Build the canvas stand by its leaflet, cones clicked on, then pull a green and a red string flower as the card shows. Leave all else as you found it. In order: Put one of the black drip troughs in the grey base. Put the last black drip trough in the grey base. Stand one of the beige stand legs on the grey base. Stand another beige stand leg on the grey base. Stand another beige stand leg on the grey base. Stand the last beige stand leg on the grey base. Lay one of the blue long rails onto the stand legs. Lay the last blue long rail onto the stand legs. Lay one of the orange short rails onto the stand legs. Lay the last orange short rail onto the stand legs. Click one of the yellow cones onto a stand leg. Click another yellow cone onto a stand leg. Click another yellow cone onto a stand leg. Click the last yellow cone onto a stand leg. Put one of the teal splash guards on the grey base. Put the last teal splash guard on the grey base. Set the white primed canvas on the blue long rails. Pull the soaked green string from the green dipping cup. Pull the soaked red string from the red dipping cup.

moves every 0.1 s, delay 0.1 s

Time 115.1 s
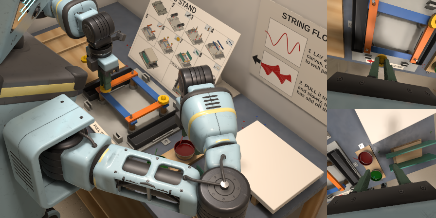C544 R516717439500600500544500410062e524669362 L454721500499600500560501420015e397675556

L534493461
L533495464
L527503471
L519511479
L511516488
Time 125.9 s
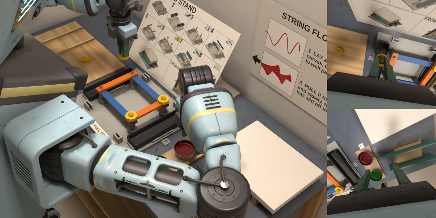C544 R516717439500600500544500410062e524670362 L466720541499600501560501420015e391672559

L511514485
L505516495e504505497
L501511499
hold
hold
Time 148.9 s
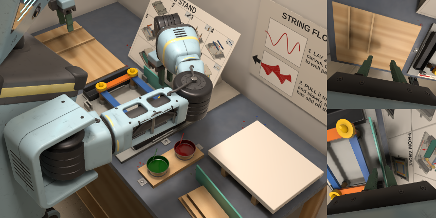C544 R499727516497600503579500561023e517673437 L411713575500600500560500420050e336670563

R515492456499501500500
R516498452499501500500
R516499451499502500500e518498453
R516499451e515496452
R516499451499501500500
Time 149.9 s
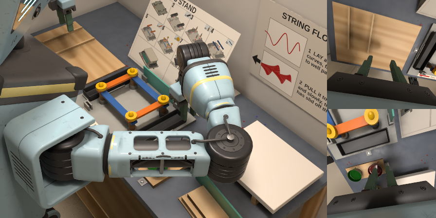C544 R516722467498600502582501557023e530672390 L411713575500600500560500420050e336670563

R516499452499501500500e491494451
R516498452499501499500e488495451
R516499451500502499500
R515500451
R516497452499501500500
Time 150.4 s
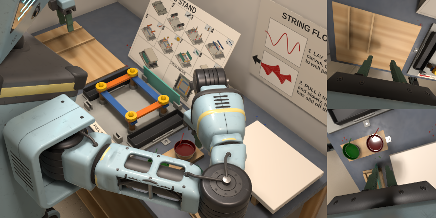C544 R525721440499600501584500555023e524670362 L411714575500600500560500420050e336670563

R516498452499501500500
R516500453499501500500
R514506458499501500500
R511513466499501499500
R507517480
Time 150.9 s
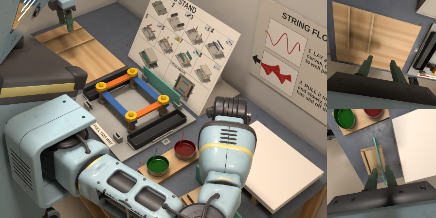C544 R534722412499600500585501553023e509668337 L411713575500600500560500420050e336670563

R503517492
R501511499
hold
hold
hold
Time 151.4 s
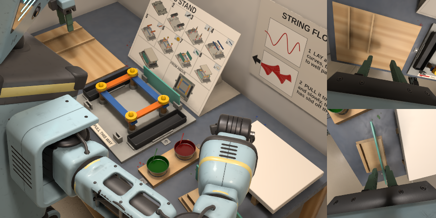C544 R535728409500600500585500553023e508668336 L411713575500600500560500420050e336670563

R500500500
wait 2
R500504500
R500512500
R500518500
R501520500
R501519500
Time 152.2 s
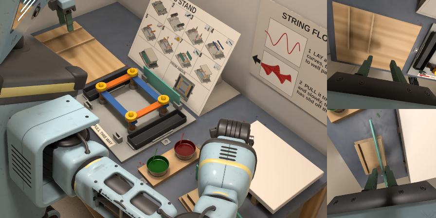C544 R535734409500600500585500553023e509669337 L411713575500600500560500420050e336670563

R500515500
R500510500
R500504499
hold
R500500500500500500477
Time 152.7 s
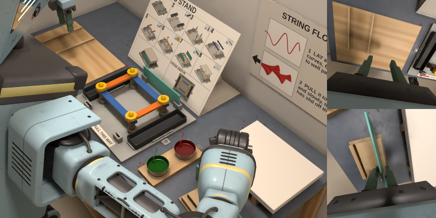C544 R535740409500600500585500553023e509669337 L411713575500600500560500420050e336670563

hold
R500500500
hold
hold
R500491500
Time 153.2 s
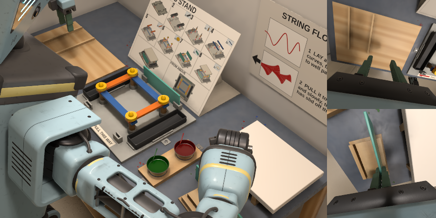C544 R535740409499600500585501553004e509669337 L411713575500600500560500420050e336670563

R500478501
R492469507
R481467517
R471473526500499500500
R465482532
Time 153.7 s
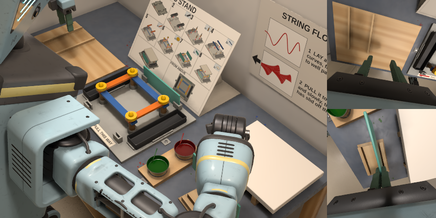C544 R530726414500600500585500553004e511668340 L411713575500600500560500420050e336670563

R462488535500498501500e521502528
R462490535e522500533
R462489535
R461490535501499501500
R461490535501498501500
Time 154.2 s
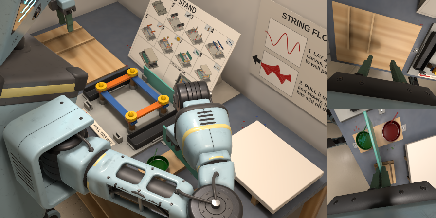C544 R509719433500600500584500555004e523669359 L411713575500600500560500420050e336670563

R462490535500498500500
R461489535500498500500
R461489535
R461489535500499501500e505491561
R462489534500498501500
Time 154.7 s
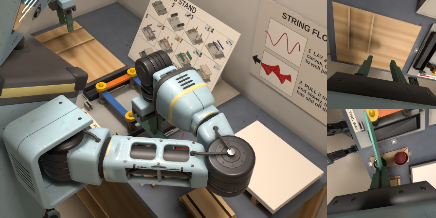C544 R489714450500600500582500557004e530668384 L411713575500600500560500420050e336670563

R461489535
R461490535
R462490535501498500500
R462491534
R464496532e480494548
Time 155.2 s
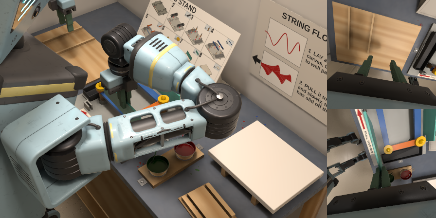C544 R468708469500600500580500560004e526664418 L411713575500600500560500420050e336670563

R469504528500498501500e480496539
R477513521e484503528
R485519514e490511518
R491523508e495515510
R495525505e497514505
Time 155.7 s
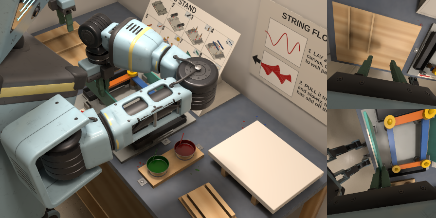C544 R453712482499600499579501562004e516664438 L411714575500600500560500420050e336670563

R497526502
R500526500
R500524500
R500521500
R500514500
